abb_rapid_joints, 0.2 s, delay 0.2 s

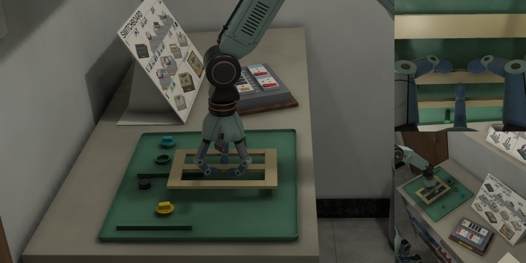R joints -9 26 111 -3 31 40, 453 71 33, 6 0 -100, 87 -49 5, 30, tips 0 -22 132, 19 10 132, -22 13 133. Torso joints 267. Base. Camera 293 1327 770, 15 -88 -45, -99 -12 -9
MoveAbsJ [-8.8,26.4,110.9,-3.3,31.1,40.5], vmax, fine, tool0;
g_MoveTo 30.0;
Set_thumb [0.0,-21.7,132.2];
Set_index [18.8,10.0,132.0];
Set_middle [-22.5,13.1,132.7];
Set_torso [266.9];
Set_base [0.0,0.0,0.0];

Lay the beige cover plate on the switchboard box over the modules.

MoveAbsJ [-8.8,23.8,110.4,-3.1,34.3,40.2], vmax, fine, tool0;
g_MoveTo 14.2;
Set_thumb [0.0,-19.4,131.8];
Set_index [15.8,8.9,129.9];
Set_middle [-17.4,9.1,129.7];
Set_base [0.1,-0.1,0.0];
